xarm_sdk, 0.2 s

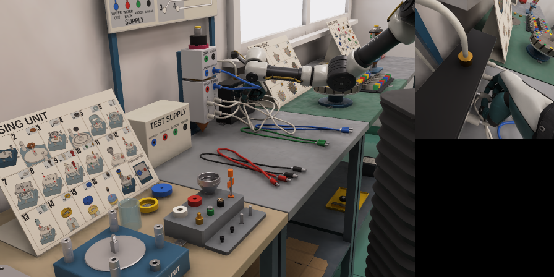R 456 -650 72, 40 -8 -91, -62 -76 -20, 1, tips 17 35 105, 18 58 107, 6 45 63, -10 43 56, -22 41 51. Base. Camera 724 1053 548, -6 -94 -34, -100 8 -4
arm.set_servo_cartesian([456.1, -649.6, 71.8, -167.5, -21.0, -43.7])
arm.set_gripper_position(8)
arm.move_thumb(16.6, 35.2, 105.2)
arm.move_index(18.4, 57.7, 107.3)
arm.move_middle(6.2, 44.6, 62.9)
arm.move_ring(-10.0, 43.0, 55.8)
arm.move_little(-21.9, 41.5, 51.1)
base.move(0.0, 0.0, 0.0)

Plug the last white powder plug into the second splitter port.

arm.set_servo_cartesian([458.2, -648.6, 70.3, -167.1, -20.6, -43.5])
arm.set_gripper_position(0)
arm.move_thumb(20.3, 57.1, 91.3)
arm.move_index(23.4, 35.8, 91.4)
arm.move_middle(6.3, 44.7, 62.8)
arm.move_ring(-10.3, 42.4, 56.0)
arm.move_little(-21.2, 40.6, 51.8)
base.move(0.1, 0.1, 0.0)
